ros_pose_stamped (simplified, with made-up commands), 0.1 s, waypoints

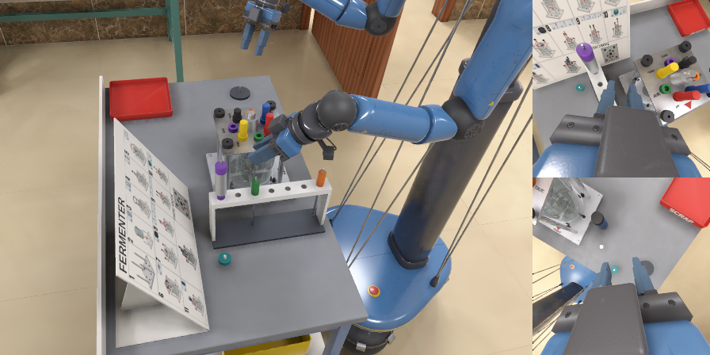R 474 -302 228, 33 27 -90, 64 -77 0, 40. L 563 157 244, 57 -36 -74, -53 -85 0, 25. Base. Camera 778 896 959, -21 -66 -72, -97 24 7
right_pose: {position: {x: 0.4744, y: -0.3021, z: 0.2282}, orientation: {x: -0.917, y: -0.332, z: -0.205, w: 0.075}}
right_gripper: {position: 0.0402}
left_pose: {position: {x: 0.5632, y: 0.1566, z: 0.2438}, orientation: {x: 0.897, y: -0.255, z: 0.347, w: 0.100}}
left_gripper: {position: 0.0245}
base: {forward: 0.0000, left: 0.0000, turn_left: 0.000}

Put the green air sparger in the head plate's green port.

right_pose: {position: {x: 0.4739, y: -0.3024, z: 0.2285}, orientation: {x: -0.919, y: -0.327, z: -0.207, w: 0.073}}
left_pose: {position: {x: 0.5624, y: 0.1902, z: 0.2360}, orientation: {x: 0.887, y: -0.259, z: 0.366, w: 0.109}}
base: {forward: 0.0000, left: -0.0001, turn_left: 0.000}
